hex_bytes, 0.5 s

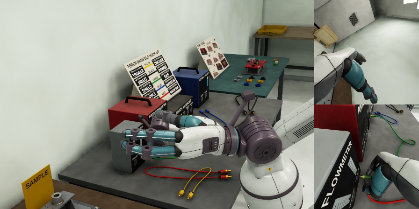R -78 845 1492, -51 86 -2, 54 34 77, 2, tips 24 42 133, 27 72 135, 9 56 79. L -38 333 738, -88 -10 47, 47 2 88, 119, tips 21 14 152, 30 -130 154, 6 -130 154. Base. Camera 881, -2 36 93, 100 4 0

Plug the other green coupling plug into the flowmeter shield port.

89D7E284B7FE80C80CFFF80886B7C981979D7BF8008008008008008008008008000008008008008008008008008008007FD804800
